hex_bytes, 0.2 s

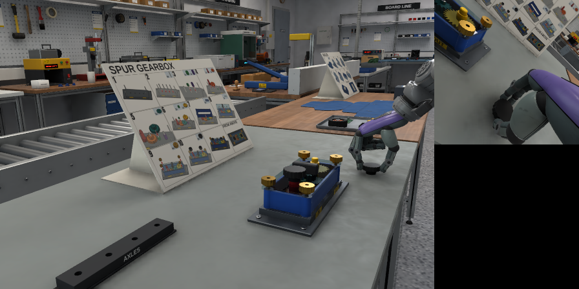R 354 265 801, 0 100 0, -85 0 53, 33, tips 15 22 121, 24 69 123, 6 70 122, -9 30 74, -17 31 65. Base. Camera 1137, -1 25 97, 100 2 0

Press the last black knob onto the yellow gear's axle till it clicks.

84681E6FA800800800CE47FD8117F98037F08067FF7F47FA8017FD7F28007F27DF800800800
